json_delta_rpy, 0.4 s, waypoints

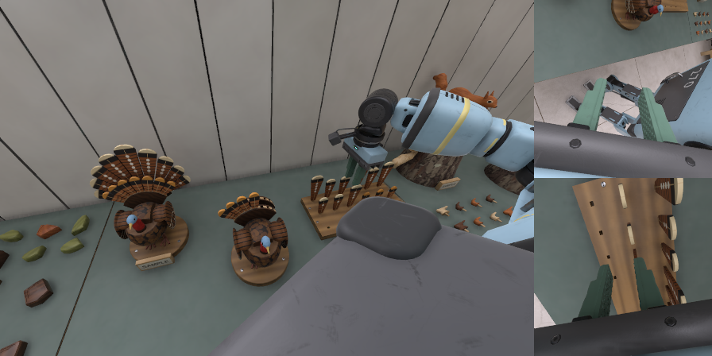R 330 -536 185, -1 0 -100, 91 -42 -1, 26. L 329 257 410, 0 -70 -71, -72 -49 49, 37. Base. Head -40 42. Camera 147 -54 580, 57 -48 -66, -64 -77 0

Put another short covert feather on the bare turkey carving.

{"right": {"position": {"x": -47.2, "y": -135.9, "z": -62.8}, "rotation": {"roll": -0.3, "pitch": -0.3, "yaw": 0.0}}, "left": {"position": {"x": 0.0, "y": 0.0, "z": -0.1}}, "base": {"forward": 0.0, "left": 0.1, "turn_left": 0.0}}
